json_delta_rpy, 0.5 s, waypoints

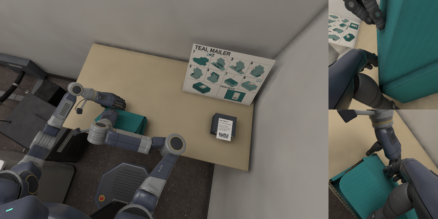R 410 53 998, -11 -4 -99, 94 33 -12, 94, tips 15 -8 124, 21 103 125, 4 99 125, -12 96 122, -27 95 107. L 526 98 893, 2 -21 -98, -8 97 -21, 96, tips 15 10 124, 20 -103 125, 4 -104 125, -13 -104 122, -28 -101 104. Base. Camera 263 -257 1883, 31 7 -95, 23 -97 0

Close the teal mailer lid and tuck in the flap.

{"right": {"position": {"x": 2.4, "y": -1.3, "z": -7.7}, "rotation": {"roll": 1.4, "pitch": -3.5, "yaw": 0.0}, "grip": 0.97, "thumb": {"thumb_x": -0.7, "thumb_y": 0.5, "thumb_z": 0.1}, "index": {"index_x": 0.0, "index_y": -0.9, "index_z": 0.5}, "middle": {"middle_x": 0.0, "middle_y": 0.2, "middle_z": 0.0}, "ring": {"ring_x": -0.1, "ring_y": -0.2, "ring_z": 0.0}, "little": {"little_x": -1.0, "little_y": 2.5, "little_z": -0.6}}, "left": {"position": {"x": -0.2, "y": -0.4, "z": -0.2}, "rotation": {"roll": 0.0, "pitch": 0.1, "yaw": -0.3}, "thumb": {"thumb_x": 0.0, "thumb_y": 0.2, "thumb_z": 0.6}, "index": {"index_x": 1.0, "index_y": -1.0, "index_z": 0.0}, "middle": {"middle_x": 0.1, "middle_y": 0.7, "middle_z": 0.0}, "ring": {"ring_x": 0.1, "ring_y": 0.6, "ring_z": 0.1}, "little": {"little_x": -0.3, "little_y": -1.3, "little_z": -0.7}}, "base": {"forward": 0.1, "left": 0.1, "turn_left": 0.0}}
